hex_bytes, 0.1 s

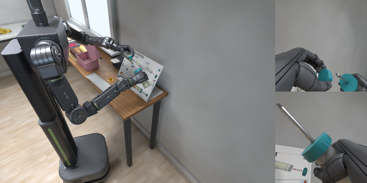R 44 621 899, 45 54 71, 74 -67 3, 0, tips 14 30 102, 18 47 103, 4 35 98, -10 41 100, -23 55 91. L -51 521 990, 46 55 -69, -88 38 -29, 24, tips 14 -20 105, 20 -57 105, 6 -57 105, -9 -36 47, -19 -35 42. Base. Camera 1725, 0 64 77, 100 0 0

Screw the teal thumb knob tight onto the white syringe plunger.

800800800800800800FFF80080080080080080080080080080080080080080080083480081780E7C4807E46800800800800800800800800800800800800800800800800800800
